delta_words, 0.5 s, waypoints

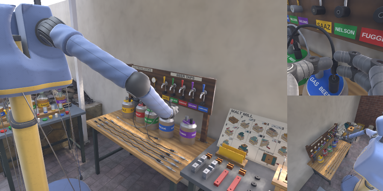R 239 570 1425, 15 23 96, 99 3 -16, 4, tips 0 -16 161, 15 7 162, -15 14 161. Base. Camera 845, 1 31 95, 100 -2 0

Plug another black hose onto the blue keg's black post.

R left 1 down 21 near 1 tipaway 0 close 4t500526480i500478484m500478486 B500500500
